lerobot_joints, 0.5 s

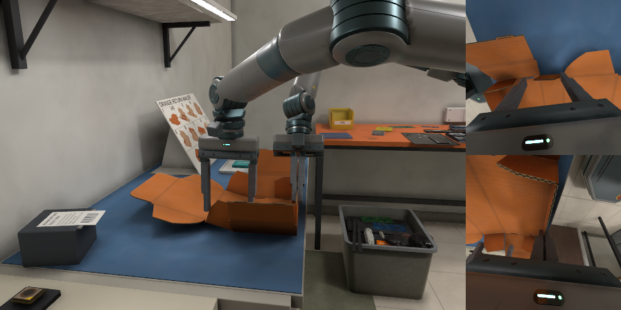R joints 110 16 -134 104 -47 17 -40, 569 56 55, 0 58 -82, -100 0 1, 3. L joints 102 22 -120 75 -73 68 -43, 722 160 63, 3 0 -100, 100 0 3, 90. Torso joints 647. Base. Camera 562 947 374, 18 -96 -23, -98 -18 -2
{"right_j1.pos": 109.9, "right_j2.pos": 16.2, "right_j3.pos": -134.1, "right_j4.pos": 104.2, "right_j5.pos": -47.3, "right_j6.pos": 17.4, "right_j7.pos": -40.1, "right_grip.pos": 2, "left_j1.pos": 102.4, "left_j2.pos": 22.0, "left_j3.pos": -119.7, "left_j4.pos": 75.3, "left_j5.pos": -72.5, "left_j6.pos": 68.2, "left_j7.pos": -42.9, "left_grip.pos": 71, "t1.pos": 646.7, "forward.pos": 0.0, "left.pos": 0.0, "turn_left.pos": 0.0}

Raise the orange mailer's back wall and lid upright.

{"right_j1.pos": 110.1, "right_j2.pos": 15.4, "right_j3.pos": -135.2, "right_j4.pos": 104.4, "right_j5.pos": -47.7, "right_j6.pos": 16.1, "right_j7.pos": -39.4, "right_grip.pos": 0, "left_j1.pos": 106.3, "left_j2.pos": 25.2, "left_j3.pos": -120.0, "left_j4.pos": 86.8, "left_j5.pos": -71.6, "left_j6.pos": 69.8, "left_j7.pos": -36.2, "left_grip.pos": 69, "t1.pos": 645.8, "forward.pos": -0.1, "left.pos": 0.1, "turn_left.pos": 0.0}
